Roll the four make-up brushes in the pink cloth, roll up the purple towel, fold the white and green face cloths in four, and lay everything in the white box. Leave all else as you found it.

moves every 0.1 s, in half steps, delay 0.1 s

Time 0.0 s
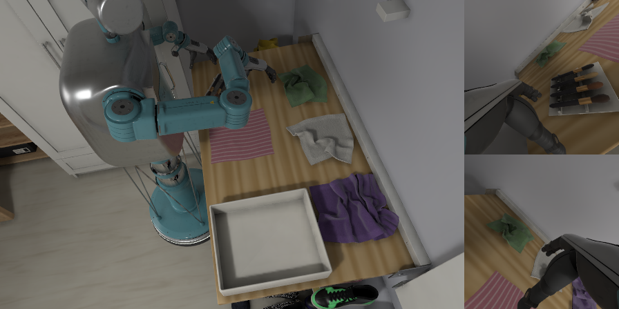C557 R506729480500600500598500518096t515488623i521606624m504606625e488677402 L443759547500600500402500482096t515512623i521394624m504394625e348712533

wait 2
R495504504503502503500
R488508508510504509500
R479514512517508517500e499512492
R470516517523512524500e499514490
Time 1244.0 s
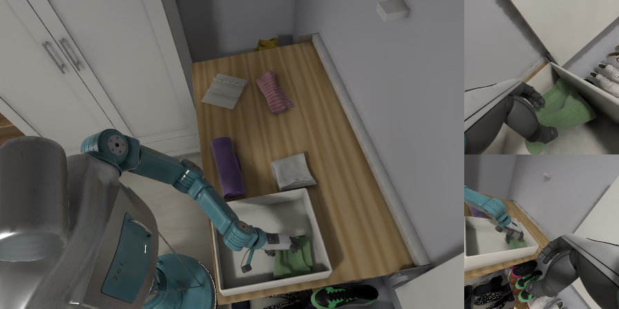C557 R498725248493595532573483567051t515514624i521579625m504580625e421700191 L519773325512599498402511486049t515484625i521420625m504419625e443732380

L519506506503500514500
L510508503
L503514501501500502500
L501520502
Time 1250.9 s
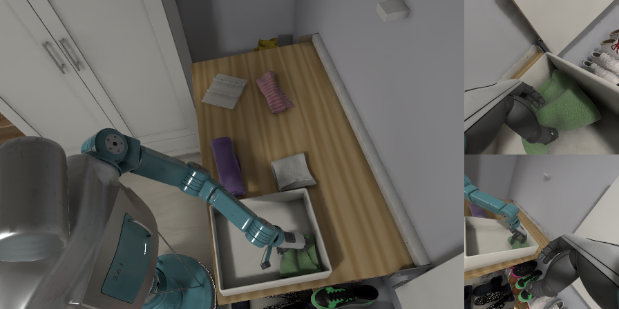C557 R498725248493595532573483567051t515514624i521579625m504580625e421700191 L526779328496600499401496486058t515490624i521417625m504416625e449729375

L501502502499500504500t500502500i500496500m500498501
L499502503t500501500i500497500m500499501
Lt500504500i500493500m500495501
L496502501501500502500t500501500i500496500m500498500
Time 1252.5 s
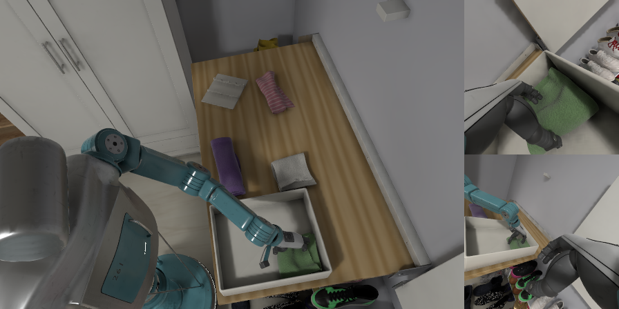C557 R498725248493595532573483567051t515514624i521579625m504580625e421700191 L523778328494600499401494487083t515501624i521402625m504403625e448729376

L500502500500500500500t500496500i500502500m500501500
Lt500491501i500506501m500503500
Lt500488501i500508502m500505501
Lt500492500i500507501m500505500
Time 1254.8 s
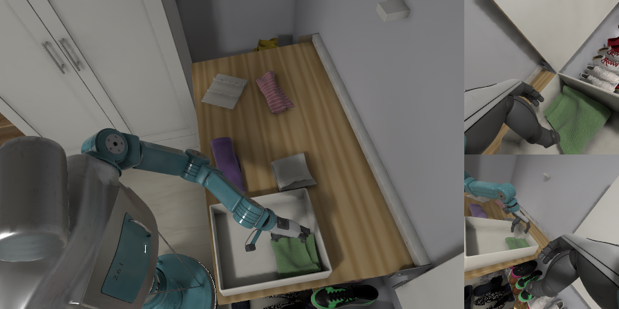C557 R498724248493595532573483567051t515514624i521579625m504580625e421700191 L522756332510599499401510510066t515493625i521412626m504412625e447727389

L495492517499520490500t500492500i500504500m500502500
L496492518499522490500t500500499i500499500m500501500
L497492520499522490500t500497500i500503500m500503500
L495494523497522491500t500502500
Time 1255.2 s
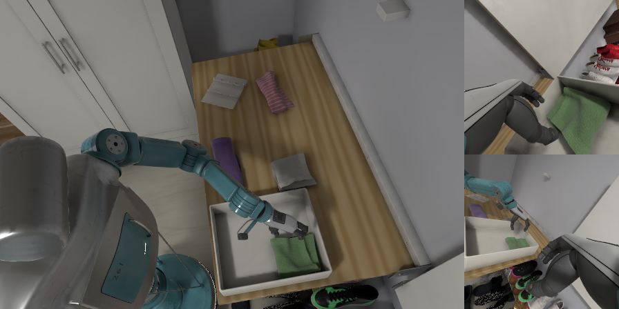C557 R498725248493595532573483567051t515514624i521579625m504580625e421700191 L522755335516599496404517523062t515490624i521413626m504413625e444725398

L494494525497524491500t500497500i500502500m500501500
L494494525497526491500t500492500i500504500m500502500
L495496527497528491500t500499500i500501500m500501500
L494496530497528491500t500502500i500501500m500502500
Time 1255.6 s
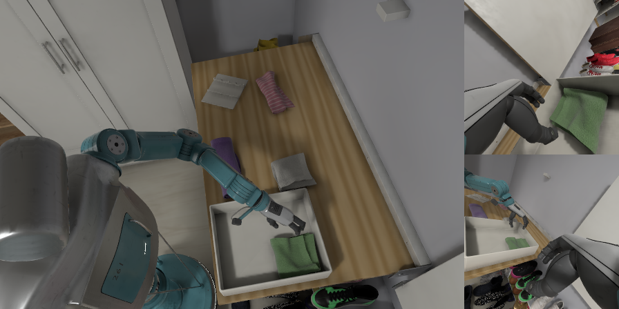C557 R498725248493595532573483567051t515514624i521579625m504580625e421700191 L521754340522597491412524540054t515485624i521417626m504415625e440722408

L492496532497528491500
L492496532497528491500t500501500i500501500m500502500
L493498534495530491500
L493498534494532489500i500500499m499500500
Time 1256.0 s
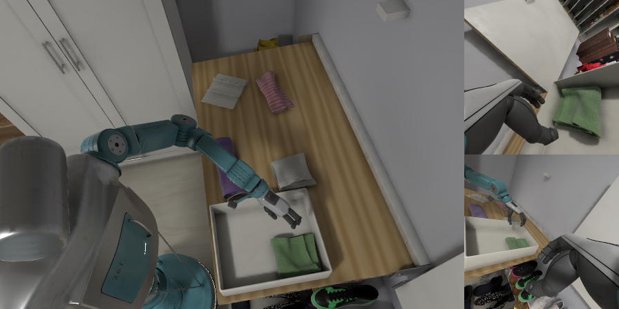C557 R498725248493595532573483567051t515514624i521579625m504580625e421700191 L519753346526595483424531557057t515489624i521417626m504417625e437714419

L493498539492534490500t500495500i500502500m500501500
L491500539493532492500t500499500m500502500
L495498540494528494500t500496500i500503500
L496500537494528494500t500501500i500501500
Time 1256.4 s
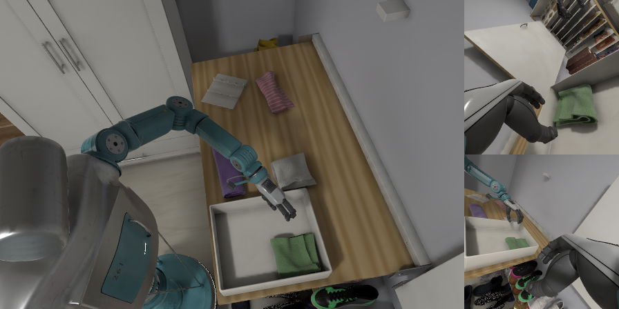C557 R498725248493595532573483567051t515514624i521579625m504580625e421700191 L518752355527592472442539571051t515486624i521420625m504419625e436703428

L496500537494530494500i500501500m500501500
L493500539491534493500t500501500m500501500
L492498537491534493500m500501500
L494498532492528494500
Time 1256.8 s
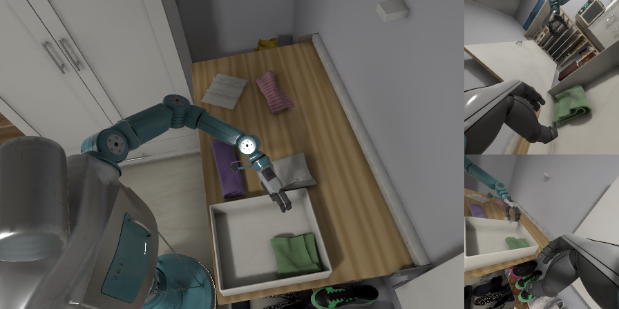C557 R498725248493595532573483567051t515514624i521579625m504580625e421700191 L517752362525589462459545579052t515487624i521420625m504419625e433706428

L497500520494518496500
hold
hold
hold
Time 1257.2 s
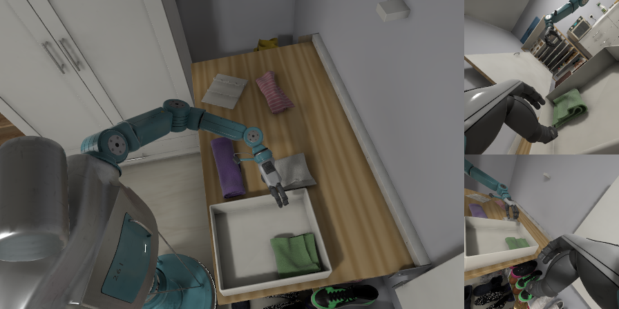C557 R498725248493595532573483567051t515514624i521579625m504580625e421700191 L516752364523588458466548581052t515487624i521420625m504420625e434708427

hold
B500501500
B498508498
B495520494
B491534490
B488545487
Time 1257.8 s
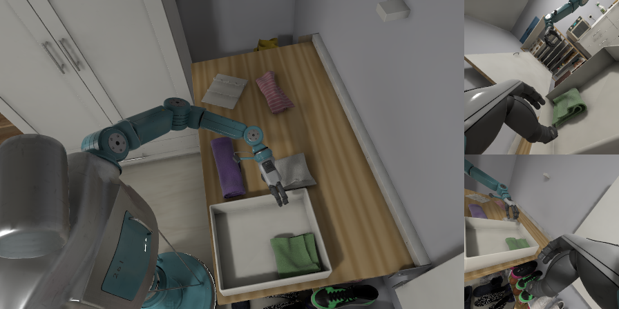C557 R497725252493595532573483566051t515514624i521579625m504580625e418700199 L516752368523588458467548582052t515487624i521420625m504420625e435708434

B486553485
B486557483
B486557483
B487553484
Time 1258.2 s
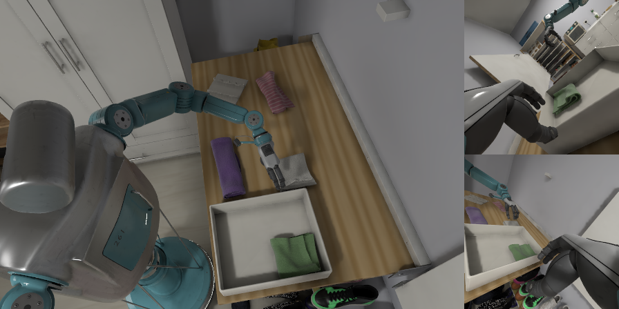C557 R491725271495595532577483562051t515514624i521579625m504580625e410700222 L516752386521588457471548583052t515487624i521420625m504420625e438708456

B488545487
B491534490
B495521494
B499509497
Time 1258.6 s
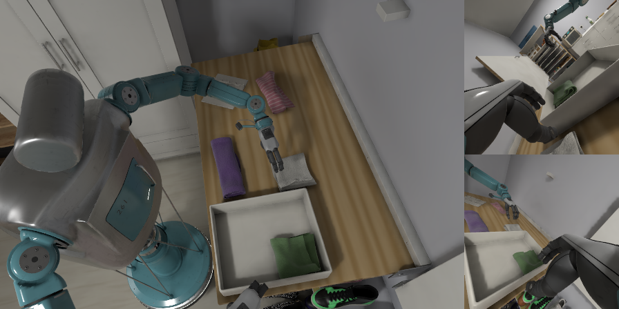C557 R488724287496595532579483559051t515514624i521579625m504580625e405700237 L517752401519587456474548584052t515487624i521420625m504420625e440708470

B502510497
B505523495
B508539491
B510549489
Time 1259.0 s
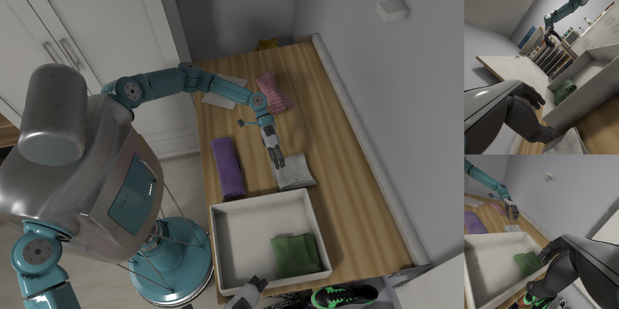C557 R489725290497594533580483558051t515514624i521579625m504580625e407700245 L520752404519588456476548584052t515487624i521420625m504420625e446708478

B510552488
B509548489
B508538491
B505523495
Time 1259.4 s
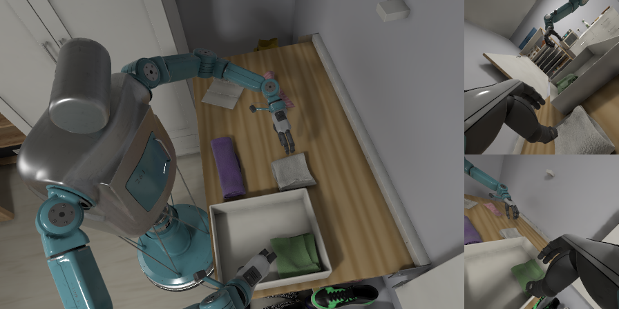C557 R496725308498595532581483555051t515514624i521579625m504580625e412700263 L531752420517588455478548585052t515487624i521420625m504420625e459708494

hold
hold
hold
hold
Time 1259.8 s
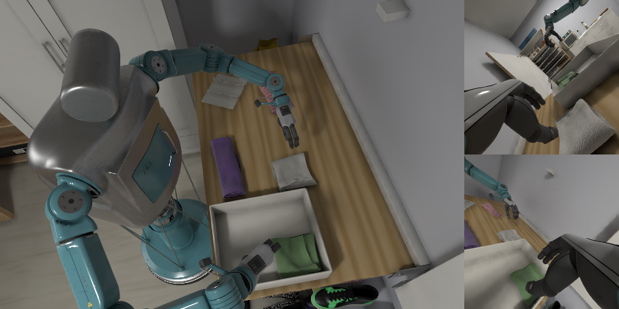C557 R497725309498595532582483555051t515514624i521579625m504580625e413700265 L532752422517588455479548585052t515487624i521420625m504420625e460708496

hold
hold
hold
R509506507498502501500t500501500i500499500
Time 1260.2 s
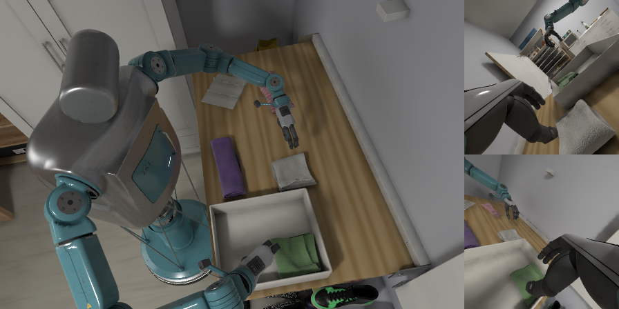C557 R498725310498595532582483555051t515514624i521579625m504580625e413700265 L532752422517588455479548585052t515487624i521420625m504420625e460708496

R519514519496506501500t500506500i500496500m500498500
R530524530496510499500t500502500i500499500m500499500
R536532534494514500500t500508499i500495499m500497499
R537536538492514501500t500501500i500499500m500498500
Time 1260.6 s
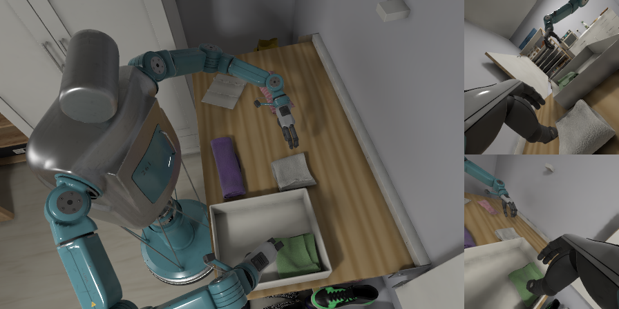C557 R503729315499596529585485550045t515518624i521577625m504579625e417702268 L532752422517588455479548585052t515487624i521420625m504420625e460708496

R538538535492514501500t500503500i500497500
R536538534492514501500t501508499i500494500m500497500
R535538532490514501500t500501500i500498500m500496500
R532540531491514503500t500502500i500498500m500498500
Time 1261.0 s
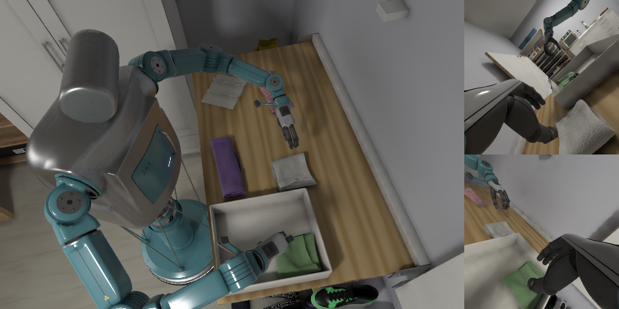C557 R511737322500597523590490542034t516524624i521572625m504575625e423705274 L533752422517588455479548585052t515487624i521420625m504420625e460708496

R530540530491512503500t499497500i500501500m500499500
R527540527491512503500t500498500m500498500
R525542523491512503500t500499500i500499500
R525544521491514503500t500503500i500498500m500499500
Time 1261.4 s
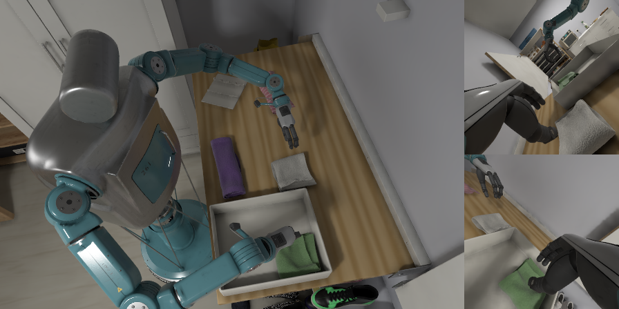C557 R516745327500598518593494535036t515522624i521572625m504573625e429708280 L533752422517588455479548585052t515487624i521420625m504420625e460708496

R522544520491514503500t500501500m500498500
R522548520489514506500t500503500i500498500m500499500
R521550518488514508500t500507499i500495499m500497499
R521552518488514508500t500499500i500499500m500500501
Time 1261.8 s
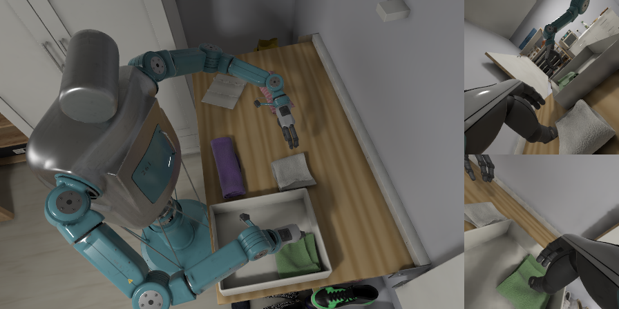C557 R521754331497599511597500526032t515524624i521570625m504571625e435711288 L532752422517588455479548585052t515487624i521420625m504420625e460708496

R519552517488514508500t500504500i500497500m500498500
R515550514490514508500t500497501i500502501
R512546510492510507500m500499500
R508540506495506504500i500502500
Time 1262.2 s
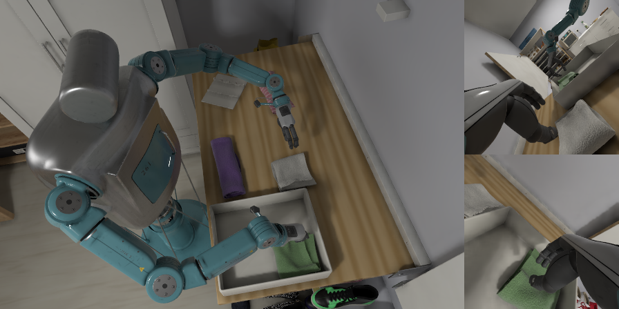C557 R524766334491600503598509515029t515525624i521569626m504570625e439712297 L533752422517588455479548585052t515487624i521420625m504420625e460708496

R503536503
R500530500498502501500
R499528498
R500524500500500500500
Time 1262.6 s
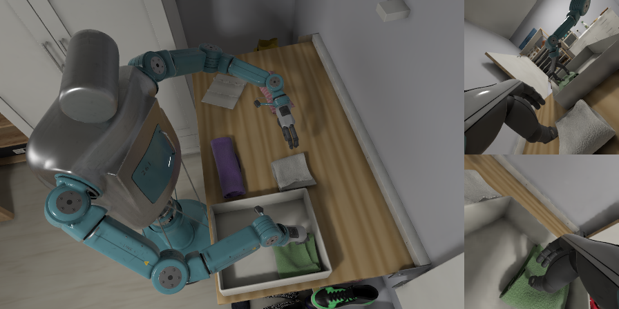C557 R525772334490599502599510514030t515524624i521569625m504570625e440714300 L533752422517588455479548585052t515487624i521420625m504420625e460708496

R500522500
R500516500
R500510500
hold
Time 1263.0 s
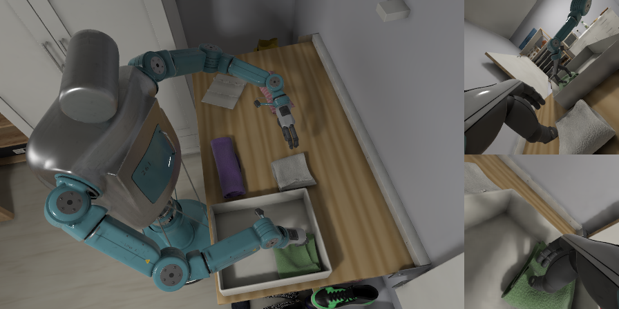C557 R525776334490599502599510514031t515524624i521570625m504570625e440715301 L533752422517588455479548585052t515487624i521420625m504420625e460708496

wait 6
Rt500501500i500499500m500499500
Rt500503500i500498500m500497500
R502502499501500497500t500504500m500499500
Rt500508498i500496499m500498499
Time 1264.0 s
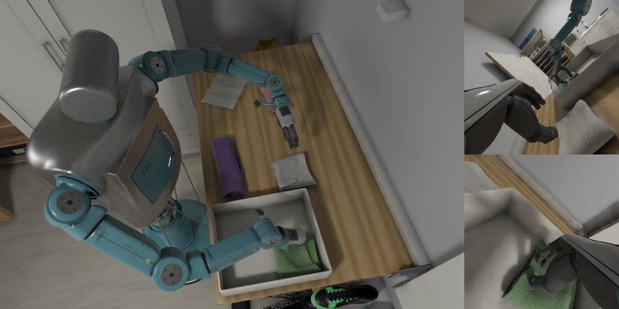C557 R525777334490600502599509514027t515526625i521568625m504568625e440715301 L533752422517588455479548585052t515487624i521420625m504420625e460708496

R503502501501500497500t501511498i500493499m500496499
Rt501510498
R503502501501500496500
R504500501t500504499i500497499m500497500
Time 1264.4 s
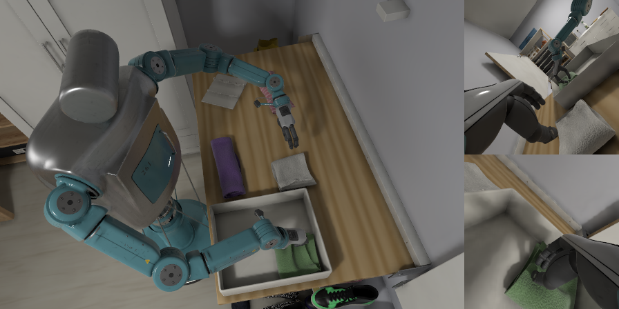C557 R525777334492600503599507514011t516537623i521562624m504564624e439716301 L533752422517588455479548585052t515487624i521420625m504420625e460708496

R504500501t500503499i500497499
R505500502501500497500t500503499
Rm500498500
R503502501499500498500i500498500
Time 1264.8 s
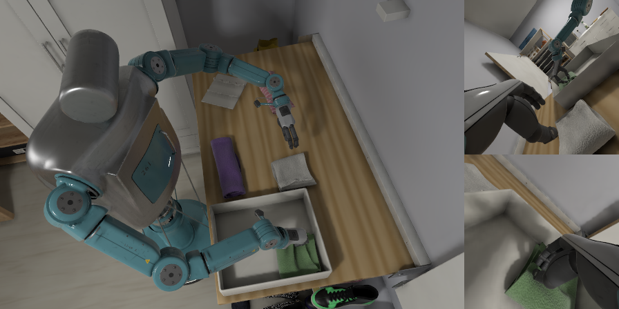C557 R526777334494600503599505514007t516539622i521559624m504562624e439716301 L533752422517588455479548585052t515487624i521420625m504420625e460708496

R503502501499500498500t500502500
Rt500503500m500499500
Ri499498500m500499500
Ri499497499m500498499
Rt500504499
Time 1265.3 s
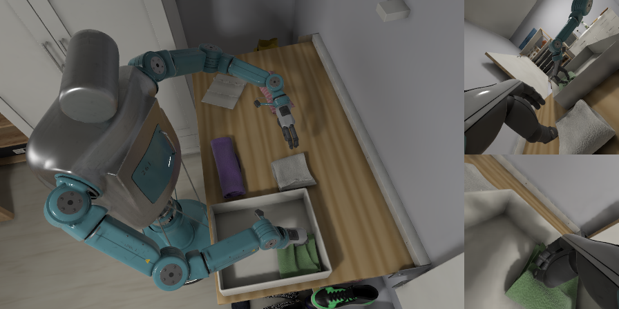C557 R527777334495600503599505514005t516539622i521559624m504560624e439716302 L533752422517588455479548585052t515487624i521420625m504420625e460708496

Ri500496499m500498500
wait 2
Rt500504499i500496499m500499500
Rt500505499
Ri500496499
Ri500495499m500499500
Rm500498500
Rt500506498
Ri500495498
Ri500494498m500498499
R500500500501500497500
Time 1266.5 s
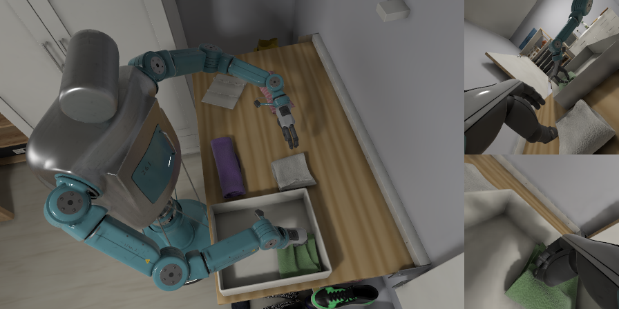C557 R527777334495600503599505514002t516540623i521558625m504557624e439716302 L533752422517588455479548585052t515487624i521420625m504420625e460708496

R500498500501500496500
R500496500500500494500
R500492500501500491500e490502484
R500492500502500487500e485504482
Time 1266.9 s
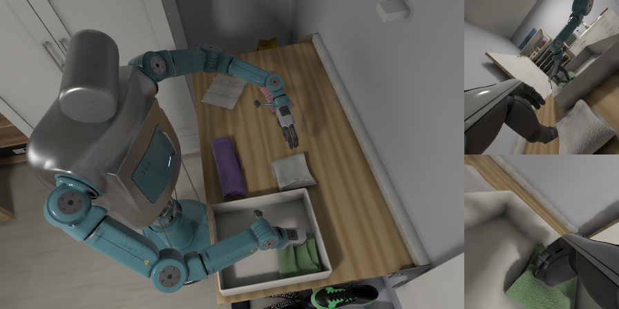C557 R527776334499600504599500514002t516540623i522557625m504556624e437717300 L533752422517588455479548585052t515487624i521420625m504420625e460708496

R500492500501500485500
R499494503502500487500
R502496499502502487500
R504498499503502486500
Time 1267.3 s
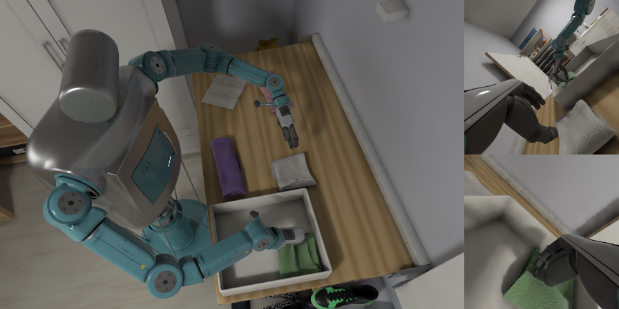C557 R527775334511599505599489513001t516540623i522557625m504556624e434719297 L533752422517588455479548585052t515487624i521420625m504420625e460708496

R505500502503500486500
R507500502502500487500
R509500501500500489500
R511500502502500489500
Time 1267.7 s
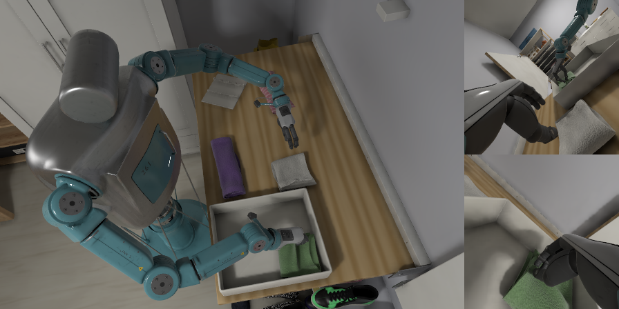C557 R529775335519598506597481513001t516541623i522557625m504556624e432721297 L533752422517588455479548585052t515487624i521420625m504420625e460708496

R510500503502500489500
R507502502
hold
R502500499499500498500
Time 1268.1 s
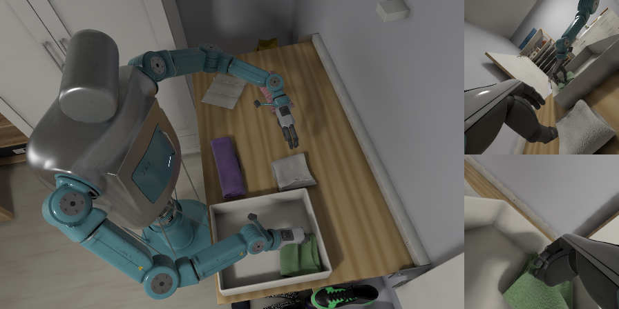C557 R531775335523597507596476513001t516541623i522557625m504556624e431722298 L532752422517588455479548585052t515487624i521420625m504420625e460708496

hold
R500500500
hold
R503500501501500502500
R503500501499500504500
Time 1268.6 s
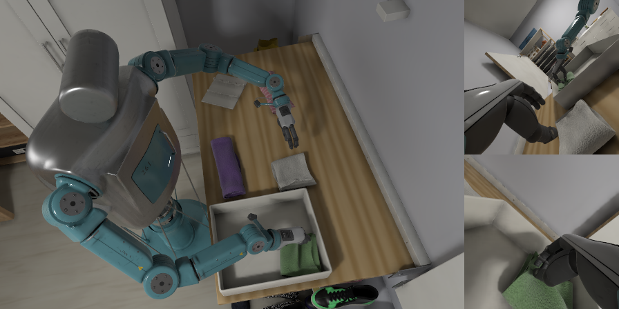C557 R531775335524597507596475513001t516541623i522557625m504556624e431722298 L533752422517588455479548585052t515487624i521420625m504420625e460708496

R503502501499500509500
R502506499498500513500
R502506499499500515500
R503504501497500516500
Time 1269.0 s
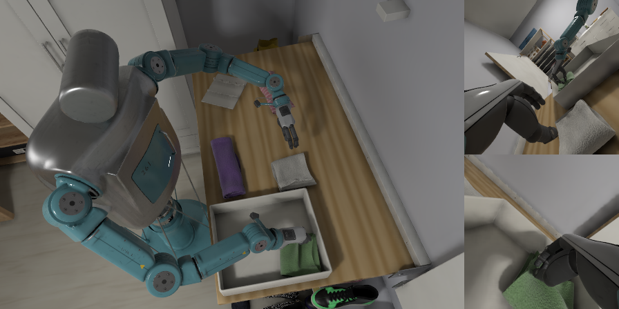C557 R531776335516599506598484513001t516541623i522557625m504556624e435720299 L533752422517588455479548585052t515487624i521420625m504420625e460708496

R504504501497500514500
R504504501498500513500
R503504501498500513500
R501504502498498511500
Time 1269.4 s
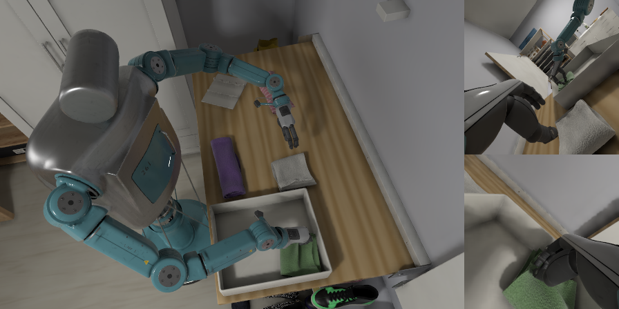C557 R531776335507600505599492513001t516540623i522557625m504556624e439717302 L533752422517588455479548585052t515487624i521420625m504420625e460708496

R500502500498498507500
hold
hold
R500500500501502502500
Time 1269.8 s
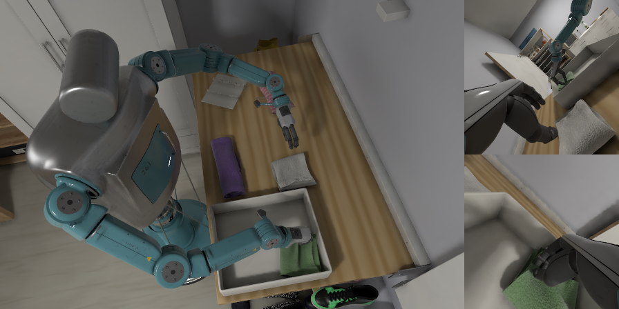C557 R531777335503600504599497514001t516540623i522557625m504556624e440716303 L533752422517588455479548585052t515487624i521420625m504420625e460708496

R500500500500500506500
R502500499499500509500i499496499
R500502500499500509500
R500500500499500509500t500503499i499497499m500501500
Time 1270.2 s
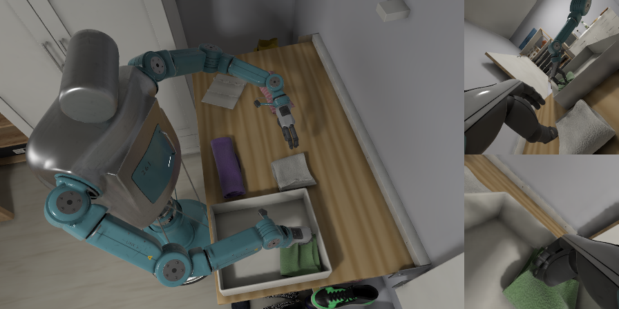C557 R531777335497600503599502513001t515540623i521557625m504556624e442714305 L533752422517588455479548585052t515487624i521420625m504420625e460708496

R500500500499500509500t500497501i500501500m500503501
R500500500499500509500t500493501i500504500m500505501
R497500499499500509500t500492501i500504501
R497500499498500507500t500490501i500506501m500505501
